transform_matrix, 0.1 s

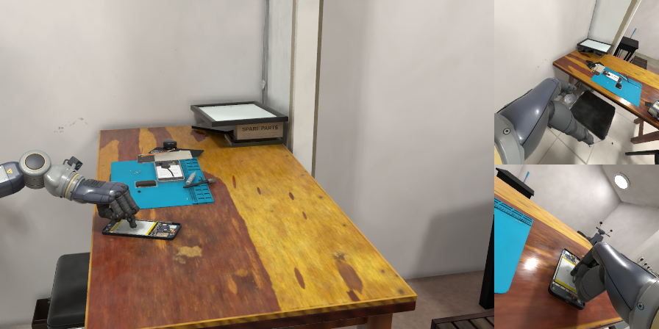R 447 -524 16, 21 -46 -87, 36 -79 50, 0, tips 21 44 80, 17 47 124, 6 44 75, -10 40 66, -22 39 60. L 419 30 247, 5 -69 -72, -99 -12 5, 96, tips 15 12 123, 21 -106 124, 4 -106 125, -13 -107 122, -28 -104 102. Camera -388 -1362 583, 79 51 -35, 54 -84 1
right matrix: 0.909 0.360 0.208 0.447 0.416 -0.787 -0.455 -0.524 0.000 0.500 -0.866 0.016; gripper: 0.000; thumb: 0.021 0.044 0.080; index: 0.017 0.047 0.124; middle: 0.006 0.044 0.075; ring: -0.010 0.040 0.066; little: -0.022 0.039 0.060
left matrix: 0.121 -0.992 0.047 0.419 -0.711 -0.119 -0.693 0.030 0.692 0.051 -0.720 0.247; gripper: 0.096; thumb: 0.015 0.012 0.123; index: 0.021 -0.106 0.124; middle: 0.004 -0.106 0.125; ring: -0.013 -0.107 0.122; little: -0.028 -0.104 0.102

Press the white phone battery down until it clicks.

right matrix: 0.910 0.360 0.207 0.447 0.416 -0.787 -0.456 -0.525 -0.001 0.501 -0.866 0.006; thumb: 0.021 0.044 0.081; index: 0.017 0.048 0.125
left matrix: 0.120 -0.992 0.047 0.419 -0.711 -0.119 -0.693 0.030 0.693 0.050 -0.720 0.247
